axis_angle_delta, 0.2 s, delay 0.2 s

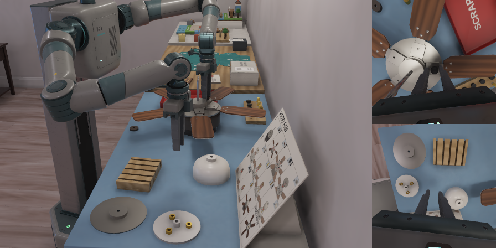R 604 -400 197, 0 0 -100, -4 100 0, 28. L 519 183 139, 0 0 -100, 11 99 0, 33. Base. Camera 994 -1384 771, -31 85 -43, 94 34 -1

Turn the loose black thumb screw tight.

right position: 0.0 0.0 0.0; rotation: 0.37 -0.93 -0.06 0.1
left position: 0.0 0.0 0.0; rotation: 0.00 0.00 1.00 62.2
base: 0.0 0.0 0.0
